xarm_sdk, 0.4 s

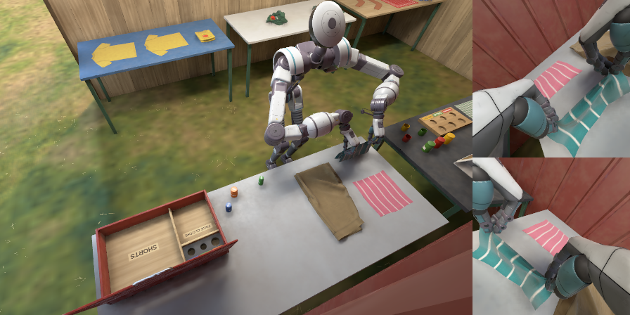R 605 14 121, 0 0 -100, 98 18 0, 0, tips 22 49 152, 30 68 154, 6 67 154. L 609 212 121, 0 1 -100, -98 22 0, 0, tips 22 -48 154, 31 -65 155, 5 -59 154. Base. Camera 1280 -1078 1369, -57 25 -78, 39 92 0
right.set_servo_cartesian([605.0, 13.6, 121.1, -179.9, 0.2, 100.4])
right.set_gripper_position(0)
right.move_thumb(21.7, 49.1, 152.5)
right.move_index(30.4, 67.5, 154.4)
right.move_middle(5.7, 66.8, 153.5)
left.set_servo_cartesian([609.2, 212.3, 121.4, -180.0, 0.5, -102.6])
left.set_gripper_position(0)
left.move_thumb(22.4, -48.5, 154.1)
left.move_index(31.5, -64.6, 155.4)
left.move_middle(4.8, -58.8, 153.6)
base.move(0.0, 0.0, 0.0)

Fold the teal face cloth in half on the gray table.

right.set_servo_cartesian([630.6, 11.2, 96.7, -180.0, 0.2, 100.4])
right.set_gripper_position(2)
right.move_thumb(23.4, 64.2, 146.9)
right.move_index(29.6, 57.0, 150.4)
right.move_middle(6.1, 62.2, 151.3)
left.set_servo_cartesian([634.4, 212.4, 97.6, -179.8, 0.5, -102.6])
left.move_thumb(25.4, -85.3, 137.4)
left.move_index(28.0, -39.8, 143.4)
left.move_middle(6.9, -49.1, 147.8)
